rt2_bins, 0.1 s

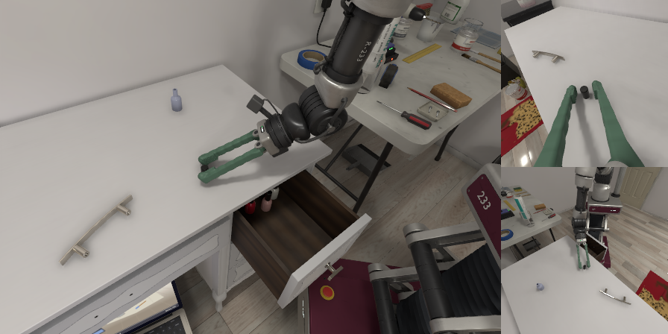R 660 -115 224, 80 19 -57, 23 -97 -1, 32. Camera 562 279 671, 1 -68 -73, -99 -12 9

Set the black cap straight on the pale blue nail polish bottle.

0 128 128 128 128 128 128 169
